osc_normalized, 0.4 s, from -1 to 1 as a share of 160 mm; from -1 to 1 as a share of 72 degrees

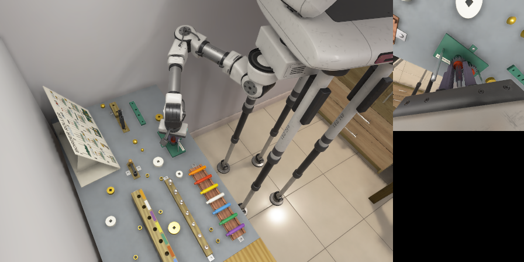R 567 -1 56, -8 -15 -99, 90 -44 0, 22. Base. Camera 761 652 1056, -25 -54 -81, -95 29 10

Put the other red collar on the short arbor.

[0.000, 0.000, 0.012, 0.000, 0.000, 0.000, 0.34, 0.000, 0.000, 0.000]
